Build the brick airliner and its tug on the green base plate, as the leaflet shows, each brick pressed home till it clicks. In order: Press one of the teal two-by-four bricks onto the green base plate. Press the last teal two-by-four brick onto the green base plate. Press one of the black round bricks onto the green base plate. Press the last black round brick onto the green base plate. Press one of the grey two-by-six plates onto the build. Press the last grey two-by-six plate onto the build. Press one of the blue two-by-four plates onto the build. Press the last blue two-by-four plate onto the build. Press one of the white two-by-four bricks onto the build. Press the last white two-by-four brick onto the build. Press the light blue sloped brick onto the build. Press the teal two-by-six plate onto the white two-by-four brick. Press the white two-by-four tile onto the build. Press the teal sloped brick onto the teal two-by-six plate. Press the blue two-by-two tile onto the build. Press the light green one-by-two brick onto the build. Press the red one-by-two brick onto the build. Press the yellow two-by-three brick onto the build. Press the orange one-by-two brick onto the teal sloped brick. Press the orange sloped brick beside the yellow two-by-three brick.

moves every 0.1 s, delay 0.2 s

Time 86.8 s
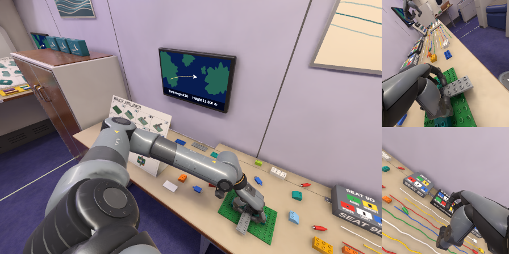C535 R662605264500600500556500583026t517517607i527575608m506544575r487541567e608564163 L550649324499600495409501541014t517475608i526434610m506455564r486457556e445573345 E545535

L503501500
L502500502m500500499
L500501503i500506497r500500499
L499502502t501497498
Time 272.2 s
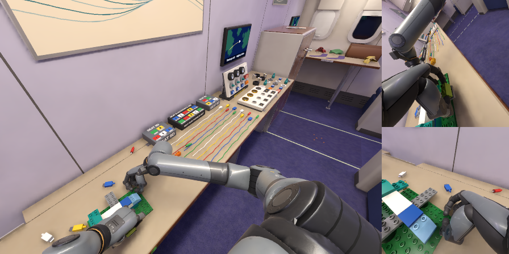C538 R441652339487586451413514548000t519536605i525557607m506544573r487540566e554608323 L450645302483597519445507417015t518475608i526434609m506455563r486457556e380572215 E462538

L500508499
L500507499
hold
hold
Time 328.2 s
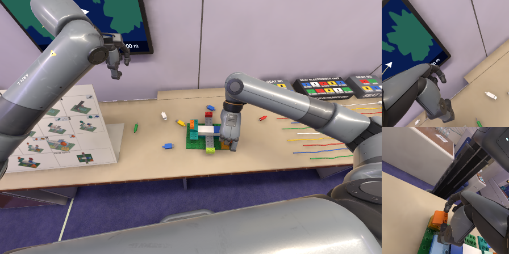C556 R535636327501600505479505402015t517524608i526566609m506545563r486543557e605580296 L442585365500600500499500400025t517482608i527425609m506456575r487460567e390578277 E491556

R499504500
R498501500
R499501499
R501501498
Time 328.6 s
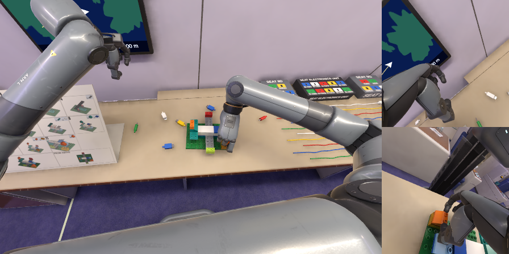C556 R534639328500600505473505404015t517524608i526566609m506545563r486543557e605581295 L442585365500600500499500400025t517482608i527425609m506456575r487460567e390578277 E491556

R502501499
R502501501
R501501502
R499502502
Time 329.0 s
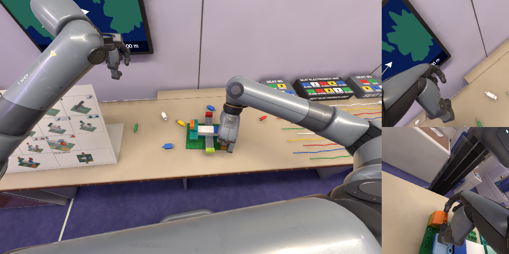C556 R534639327499600505473505404015t517524608i526566609m506545563r486543557e605581295 L442585365500600500499500400025t517482608i527425609m506456575r487460567e390578277 E491556

R499504501
R500505500
R500506499
hold
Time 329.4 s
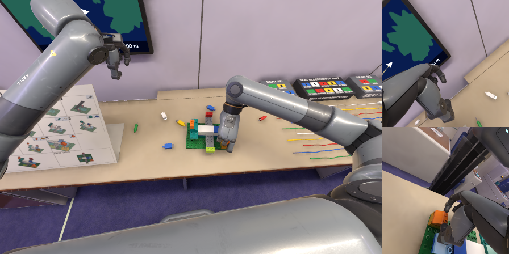C556 R534639328500600505473505404015t517524608i526566609m506545563r486543557e605581295 L442585365500600500499500400025t517482608i527425609m506456575r487460567e390578277 E491556

hold
R500503499
R500501499
R500500500
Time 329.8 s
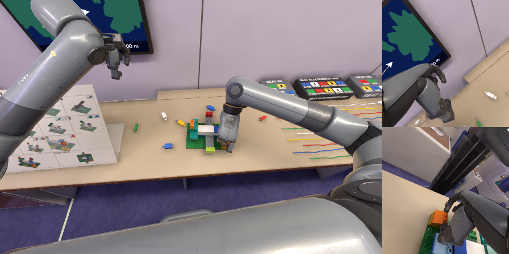C556 R534639328500600506473506404015t517524608i526566609m506545563r486543557e605581295 L442585365500600500499500400025t517482608i527425609m506456575r487460567e390578277 E491556

R500499500
hold
hold
hold
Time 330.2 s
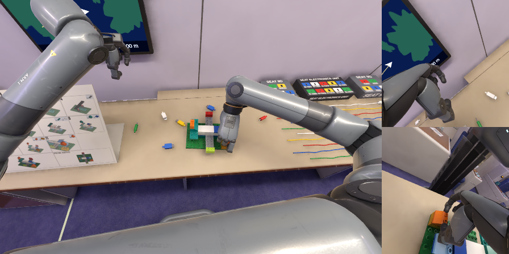C556 R534639328500600505473505404014t517524608i526566609m506545563r486543557e605581295 L442585365500600500499500400025t517482608i527425609m506456575r487460567e390578277 E491556

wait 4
Rt502510497i499490496
Rt499500500i500499500
Rt500499500i500501500
Rt500498500i500502500
Rt500497500i500502500
Rt500496500i500503499
Rt500495501i500505500m500499504r500499504
Rt500495500i500504500m500500506r500499505
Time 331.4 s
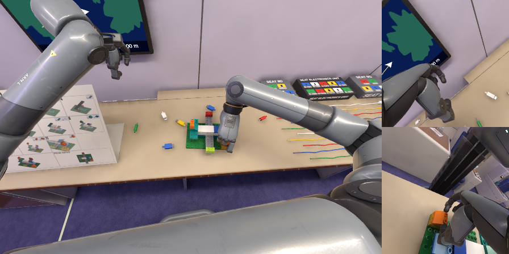C556 R534639328499600505473505404018t517522608i526568610m506545563r486543557e605581295 L442585365500600500499500400025t517482608i527425609m506456575r487460567e390578277 E491556

Rt500497499m500501507r500499505
Rm500500506r500499505
Rt501499499i500500499m500500505r500499504
R500499500t500502500m500499504r500499504
